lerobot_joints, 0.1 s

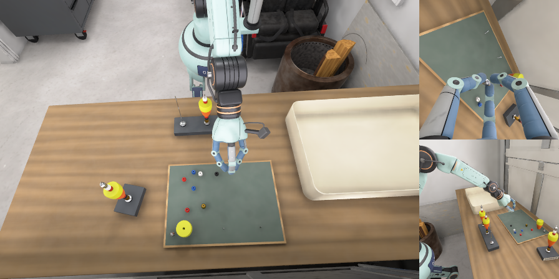R joints -3 21 96 -8 13 70, 649 24 141, 64 0 -77, 38 -87 32, 10, tips 0 -15 147, 10 5 146, -12 8 147. Torso joints 206. Base. Camera 842 -24 689, -46 -1 -89, 5 100 -4
{"j1.pos": -2.7, "j2.pos": 20.8, "j3.pos": 95.7, "j4.pos": -8.0, "j5.pos": 13.3, "j6.pos": 69.6, "grip.pos": 7, "thumb_x.pos": 0.0, "thumb_y.pos": -14.6, "thumb_z.pos": 146.7, "index_x.pos": 9.6, "index_y.pos": 5.0, "index_z.pos": 145.7, "middle_x.pos": -11.6, "middle_y.pos": 7.7, "middle_z.pos": 146.8, "t1.pos": 205.9, "forward.pos": 0.0, "left.pos": 0.0, "turn_left.pos": 0.0}

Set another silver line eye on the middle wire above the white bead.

{"j1.pos": -2.2, "j2.pos": 12.8, "j3.pos": 104.2, "j4.pos": -11.2, "j5.pos": 13.6, "j6.pos": 73.2, "grip.pos": 5, "thumb_x.pos": 0.0, "thumb_y.pos": -12.5, "thumb_z.pos": 146.1, "index_x.pos": 9.8, "index_y.pos": 5.0, "index_z.pos": 145.7, "middle_x.pos": -10.4, "middle_y.pos": 5.6, "middle_z.pos": 145.8, "t1.pos": 205.9, "forward.pos": -0.1, "left.pos": 0.0, "turn_left.pos": 0.0}
